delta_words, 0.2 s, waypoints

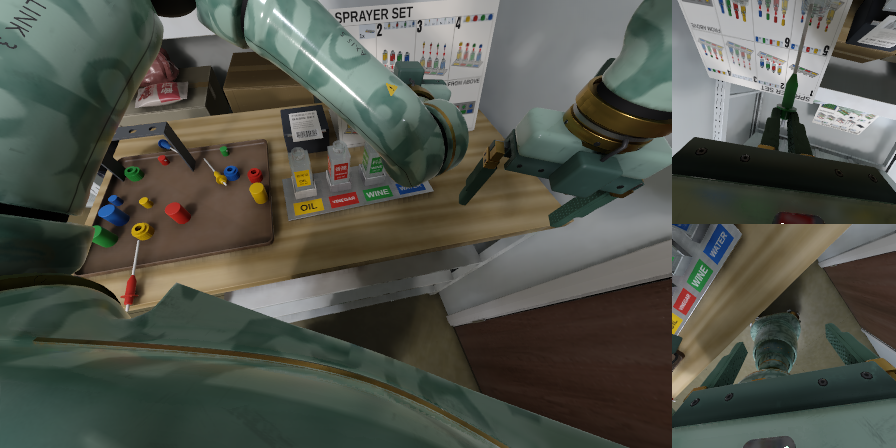R 243 256 177, 0 100 -1, 95 0 -31, 110. L 95 205 400, 3 18 98, -100 0 3, 12. Base. Head 18 60. Camera 457, 0 87 50, 100 0 0

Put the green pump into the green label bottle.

R left 1 down 1 away 1 tipaway 1 L left 1 down 28 tipnear 1 close 12 B500500500
